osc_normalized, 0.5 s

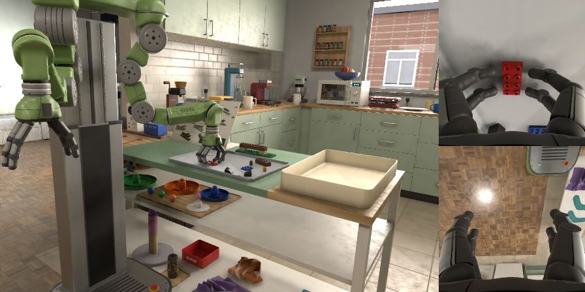R 353 -395 204, 0 0 -100, 0 100 0, 126, tips 18 -74 147, 18 74 147, -18 74 147, -18 -74 147. L 242 403 4, 1 0 -100, 18 98 0, 48, tips 18 32 130, 18 -32 130, -18 -32 130, -18 31 131. Base. Camera 1162 -743 407, -59 78 -21, 79 61 3

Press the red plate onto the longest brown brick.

[0.000, 0.000, 0.000, 0.000, 0.000, 0.000, -1.00, 0.000, 0.000, 0.000, 0.000, 0.000, 0.000, 0.000, 0.000, 0.000, 0.000, 0.000, 0.000, 0.000, 0.000, 0.000, 0.000, 0.000, 0.000, 0.62, 0.000, -0.072, 0.000, 0.000, 0.070, 0.000, 0.000, 0.075, 0.000, 0.000, -0.075, 0.000, 0.000, 0.000, 0.000]
